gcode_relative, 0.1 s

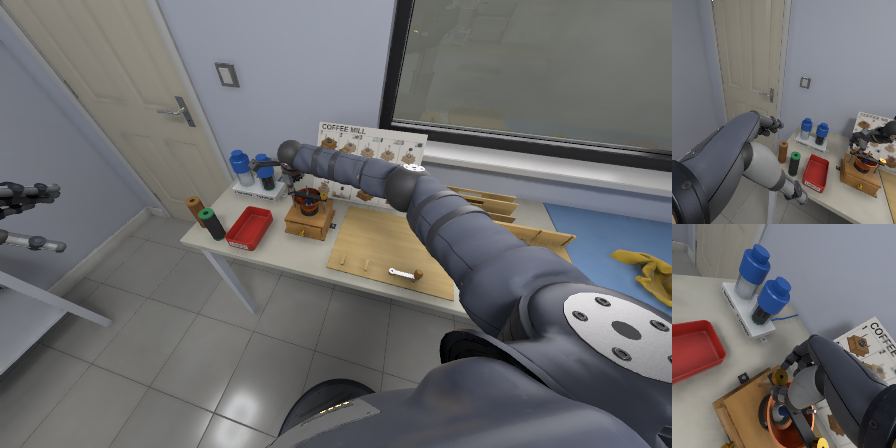R 746 -138 158, 0 0 -100, 99 -15 0, 17, tips 16 26 124, 15 70 125, 6 45 69, -10 41 63, -21 39 57. L 542 295 401, 28 -70 -65, -95 -12 -28, 96, tips 15 12 123, 21 -106 124, 4 -106 125, -13 -107 122, -28 -104 102. Base. Head -24 49. Camera 122 -32 672, 60 -27 -75, -41 -91 0

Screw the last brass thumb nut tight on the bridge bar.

T1 G91 G1 X-0.1 Y-0.8 Z-0.4
T1 M100 (thumb) -0.7 -1.1 0.1
T1 M100 (index) 0.7 -1.1 0.4
T1 M100 (middle) 0.0 -1.0 3.0
T1 M100 (ring) 0.1 0.0 2.7
T1 M100 (little) -0.4 0.0 2.0
